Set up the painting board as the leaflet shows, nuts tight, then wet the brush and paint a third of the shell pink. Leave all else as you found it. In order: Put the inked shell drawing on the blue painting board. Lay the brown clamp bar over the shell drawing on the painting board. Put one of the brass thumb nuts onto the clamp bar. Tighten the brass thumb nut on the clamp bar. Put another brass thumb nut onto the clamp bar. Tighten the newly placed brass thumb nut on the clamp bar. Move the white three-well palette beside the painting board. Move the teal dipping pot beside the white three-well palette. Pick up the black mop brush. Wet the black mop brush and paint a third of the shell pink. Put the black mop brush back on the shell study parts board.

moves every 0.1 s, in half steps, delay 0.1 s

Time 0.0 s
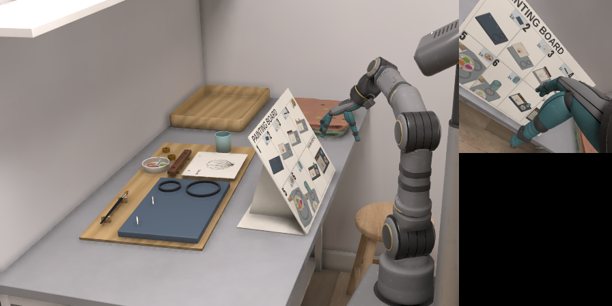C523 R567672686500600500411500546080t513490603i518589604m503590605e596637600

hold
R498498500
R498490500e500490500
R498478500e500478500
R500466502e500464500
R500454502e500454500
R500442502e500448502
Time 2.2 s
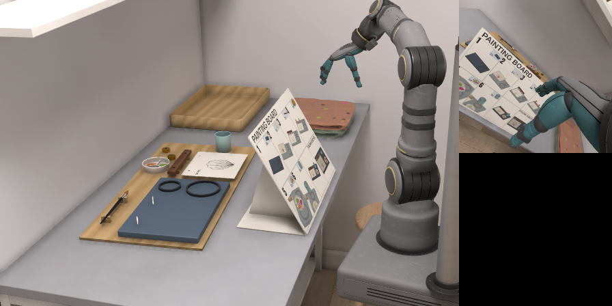C523 R567631686500600500411500546080t513490603i518589604m503590605e596598600

R498444500e500442500
R498444500e500442500
R498442502e500442500
R498442502e500442500
R498446502e500442500
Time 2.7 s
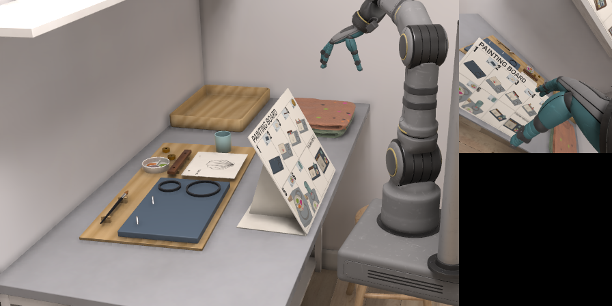C523 R567620686500600500411500546080t513490603i518589604m503590605e596587600

R498456502e500442498
R498468500e500456498
R500480500e500472498
hold
hold
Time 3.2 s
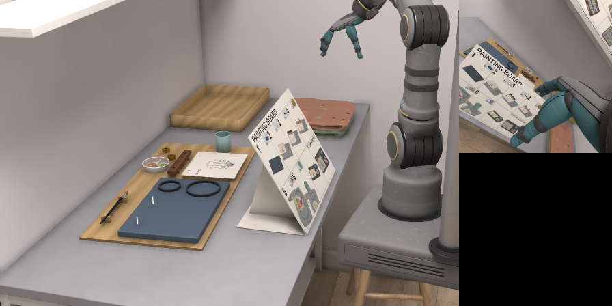C523 R567614686500600500411500546080t513490603i518589604m503590605e596579600

R498498502
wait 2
B501499500
B504494502
B509485504
B515475506
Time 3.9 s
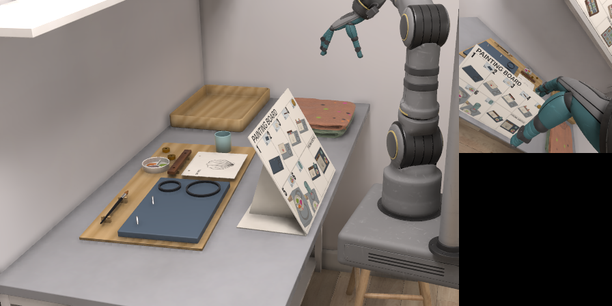C523 R567613686500600500411500546080t513490603i518589604m503590605e595579601

B520466508
B525459511
B529452513
B533447514
B535443515
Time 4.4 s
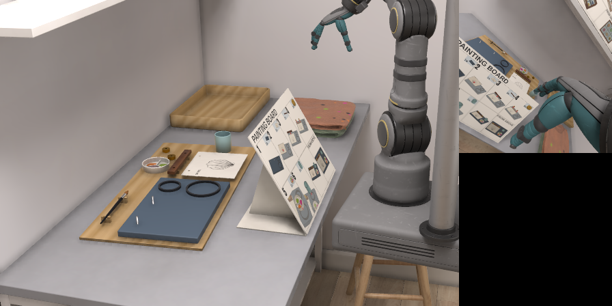C523 R561614709500600500409500542080t513490603i518589604m503590605e593579627

B537440515
B538438516
B538439516
B536441515
B534444514
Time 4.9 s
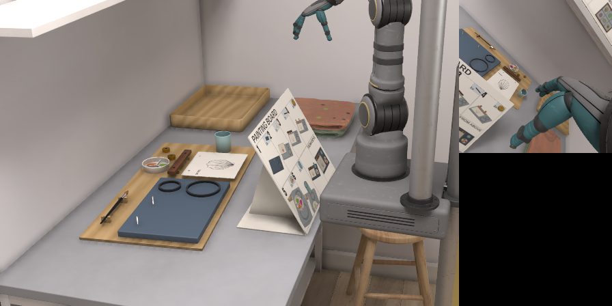C523 R552614739500600500407500538080t513490603i518589604m503590605e589579656

B531448514
B528454512
B524461510
B519470508
B513479506
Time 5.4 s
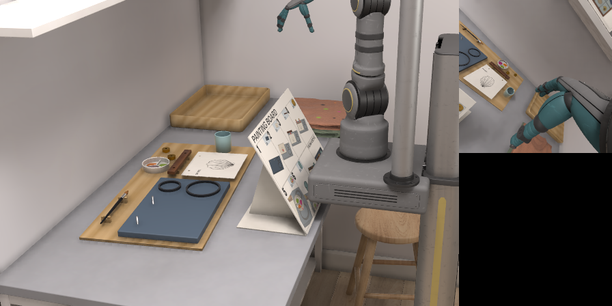C523 R543614768500600500406500533080t513490603i518589604m503590605e583579688

B507488503
hold
hold
hold
hold
